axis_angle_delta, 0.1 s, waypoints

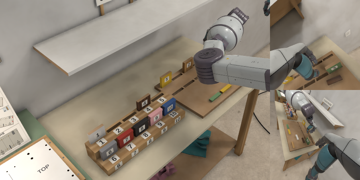R 508 -531 1081, 0 0 -100, 83 55 0, 119, tips 21 -14 152, 30 130 154, 6 130 155. L 737 -267 915, 0 1 -100, -99 12 0, 24, tips 21 -36 153, 30 -81 155, 6 -80 155. Base. Camera 98 1066 1824, 53 -55 -64, -75 -66 -7

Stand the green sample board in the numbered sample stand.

right position: 0.0 0.0 0.0; rotation: 0.09 -0.08 -0.99 0.6; thumb: 0.0 0.0 0.0; index: 0.0 0.0 0.0
left position: -0.6 -5.9 -1.4; rotation: -0.28 -0.61 -0.74 3.2; gripper: 2.4; thumb: 0.0 0.0 0.0; index: 0.0 0.0 0.0; middle: 0.0 0.0 0.0
base: 0.0 0.0 0.0
